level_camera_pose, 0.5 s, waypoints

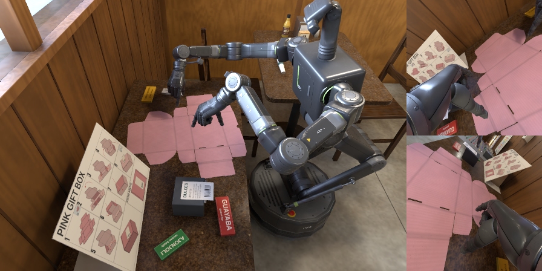R -119 829 1124, -2 100 -9, -19 -9 -98, 70, tips 15 -11 123, 16 104 124, 6 44 75, -10 40 66, -21 39 60. L 15 734 824, 0 100 0, 100 0 8, 70, tips 15 11 123, 15 -105 124, 6 -43 75, -10 -40 66, -21 -39 60. Base. Camera 899, 0 70 72, 100 0 0
R470707531498600491481491402070t500500500i500500500m500500500r500500500l500500500 L504683456500600500600500508070t500500500i500500500m500500500r500500500l500500500 B500500500

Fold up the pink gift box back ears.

R470708531499600491485491402048t500513502i500487503m500500498r500501499l500499499 L498691452498600502596503472056t500492501i500509501l500499498
